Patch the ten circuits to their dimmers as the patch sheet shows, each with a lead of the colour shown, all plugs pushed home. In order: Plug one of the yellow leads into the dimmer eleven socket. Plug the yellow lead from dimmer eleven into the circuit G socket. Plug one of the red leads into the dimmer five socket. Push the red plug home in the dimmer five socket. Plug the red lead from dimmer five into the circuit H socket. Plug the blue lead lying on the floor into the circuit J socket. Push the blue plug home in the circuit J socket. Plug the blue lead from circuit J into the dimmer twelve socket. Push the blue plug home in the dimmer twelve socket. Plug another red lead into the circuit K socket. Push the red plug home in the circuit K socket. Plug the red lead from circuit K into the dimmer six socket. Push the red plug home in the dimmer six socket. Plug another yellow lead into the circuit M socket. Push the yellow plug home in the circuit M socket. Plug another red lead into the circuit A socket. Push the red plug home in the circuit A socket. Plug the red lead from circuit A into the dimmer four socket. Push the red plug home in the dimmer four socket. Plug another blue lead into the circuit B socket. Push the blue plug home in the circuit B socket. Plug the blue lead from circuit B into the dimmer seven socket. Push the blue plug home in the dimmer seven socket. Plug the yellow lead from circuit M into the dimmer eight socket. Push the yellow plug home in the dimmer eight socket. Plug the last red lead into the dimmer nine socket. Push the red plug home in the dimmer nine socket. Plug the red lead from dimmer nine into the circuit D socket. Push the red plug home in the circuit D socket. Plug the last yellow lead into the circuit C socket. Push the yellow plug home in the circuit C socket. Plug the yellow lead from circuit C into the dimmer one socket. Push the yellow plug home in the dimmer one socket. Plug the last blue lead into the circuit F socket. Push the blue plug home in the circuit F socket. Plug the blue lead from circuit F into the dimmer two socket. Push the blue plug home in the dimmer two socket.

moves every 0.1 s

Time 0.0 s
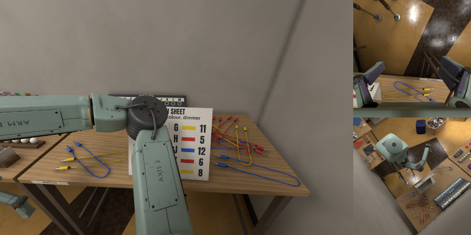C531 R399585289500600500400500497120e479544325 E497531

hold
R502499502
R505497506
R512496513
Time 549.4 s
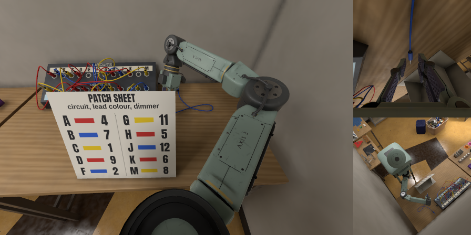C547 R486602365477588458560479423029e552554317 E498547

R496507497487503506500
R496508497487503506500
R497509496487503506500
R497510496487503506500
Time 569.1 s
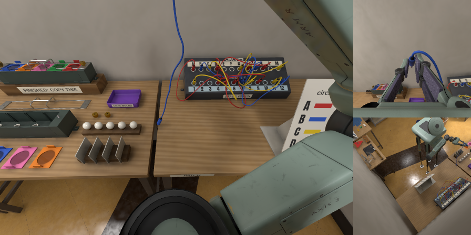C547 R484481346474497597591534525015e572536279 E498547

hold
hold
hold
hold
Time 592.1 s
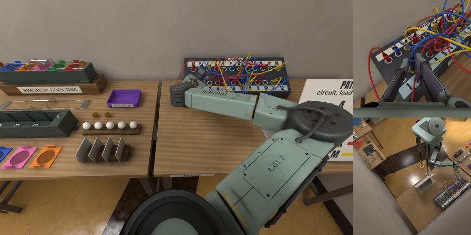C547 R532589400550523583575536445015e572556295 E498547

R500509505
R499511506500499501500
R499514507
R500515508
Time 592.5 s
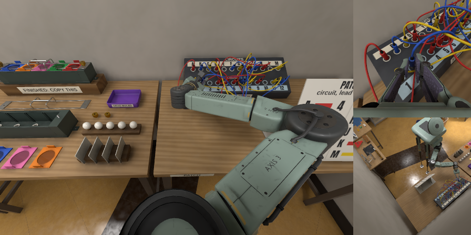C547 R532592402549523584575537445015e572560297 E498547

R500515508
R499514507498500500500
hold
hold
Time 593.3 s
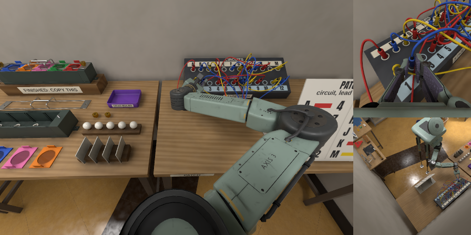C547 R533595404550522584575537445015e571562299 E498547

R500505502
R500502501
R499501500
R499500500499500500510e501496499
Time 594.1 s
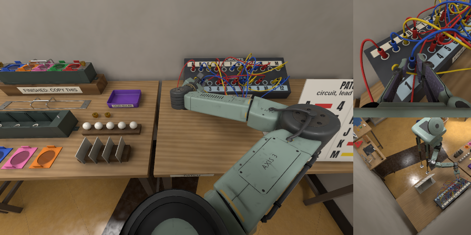C547 R532595404550524583575536445022e571561298 E498547

R501494499
R503488498
R504485497
R504485497
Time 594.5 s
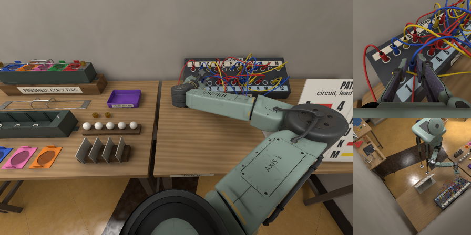C547 R534591403550524583575536445022e572559296 E498547

R504485497e502488492
R504486497
R503491498
hold
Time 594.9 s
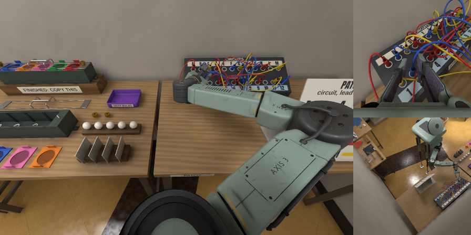C547 R535585402550524583575536445022e573554293 E498547

hold
R500500500501500500488
hold
R500499500500500500500
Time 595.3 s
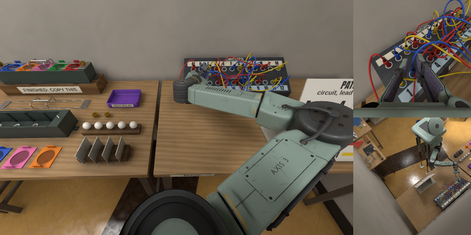C547 R535585402550523584575536445016e573555293 E498547

hold
R500500500
R500503501
R500506503
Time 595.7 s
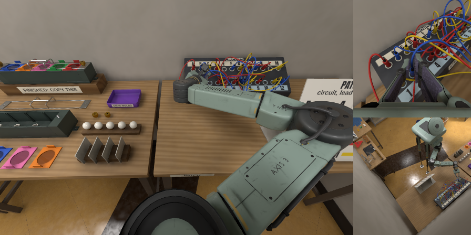C547 R535585402550524584575536445010e573555294 E498547

R500510505
R500512506
R500514506
R500516508
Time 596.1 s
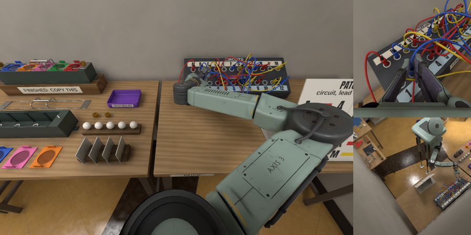C547 R535589404550523584575536445010e572558296 E498547

R500515508
R499516508
R499516509
R499516509
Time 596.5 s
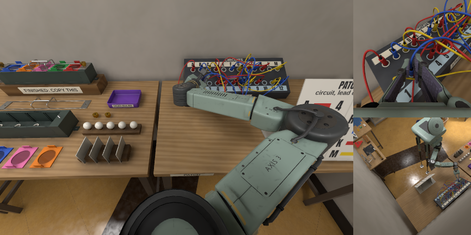C547 R535590405551522583575536445010e572559298 E498547

hold
R499516509498498501497
R499516509498498501509
R499515509
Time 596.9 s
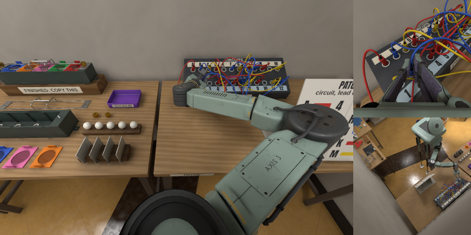C547 R535590405551521584575536445008e572559297 E498547

R499510506e500499500
R500506503e501495497
R500503502498499502500e501497497
R500501501499499502519
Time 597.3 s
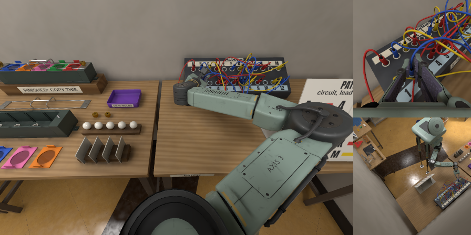C547 R535589404550523583575536445010e572557296 E498547

hold
R500501501
R499500500500500500500
hold
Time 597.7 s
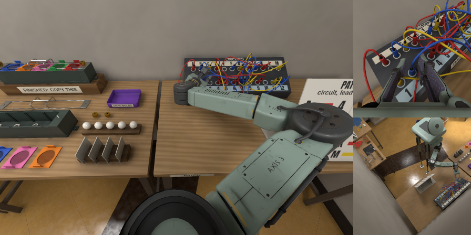C547 R535589404549524584575536445028e572557295 E498547

hold
R500500499
R498499496
R495497491
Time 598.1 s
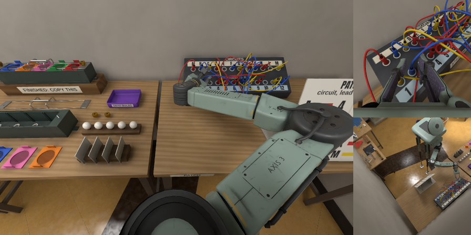C547 R535589403549524584575536445028e572557295 E498547

R490495482
R486492474
R483484467500502501500e499487496
R484474463499505502500e496482498
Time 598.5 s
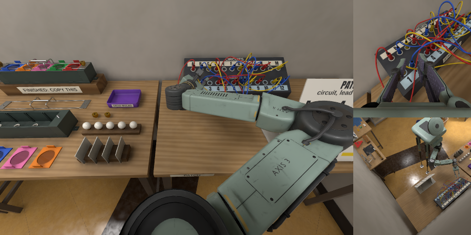C547 R529585393550524583575537445028e573554293 E498547

R486465463497507501500e493478500
R489457467495508500500e490474501
R490452471494505498500e489472497
R490450475496501497500e493474491
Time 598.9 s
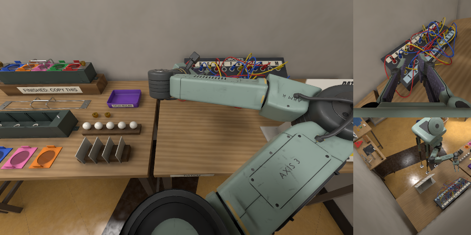C547 R523567378557529577570533436028e570544292 E498547

R489448478500497498500e498479486
R488447481503495500500e501483484
R488450485505495501500
R488454489505495500500
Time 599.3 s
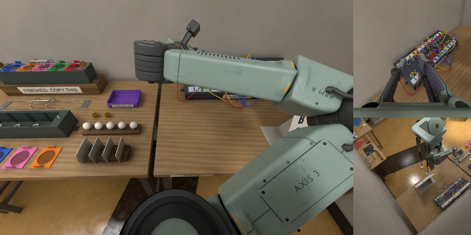C547 R518545370552526581574535442028e569536286 E498547

R489463492503497500500
R491470494
R493479497
R496487498
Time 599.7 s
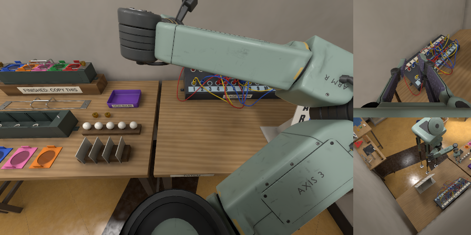C547 R513531367550524583575536445028e567532285 E498547

R498493499
R499497500
hold
R500500500
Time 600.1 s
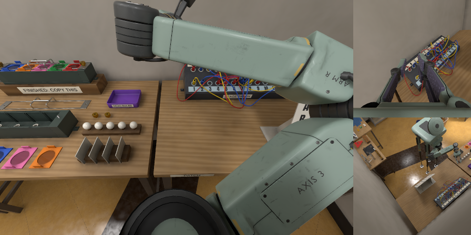C547 R513529367550524583575536445028e566531285 E498547

hold
hold
hold
hold
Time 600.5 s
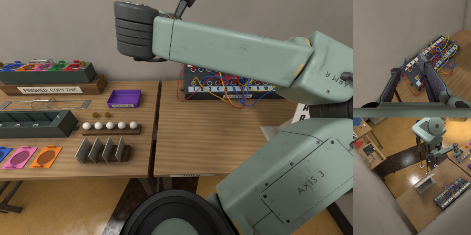C547 R513529367550524583575536445028e566531285 E498547

hold
hold
hold
hold
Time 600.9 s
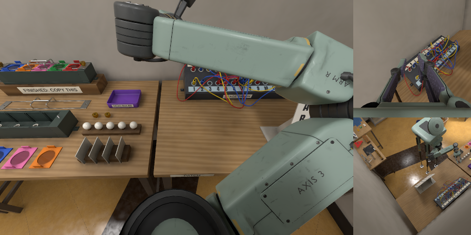C547 R513529367550524583575536445028e566531285 E498547

done
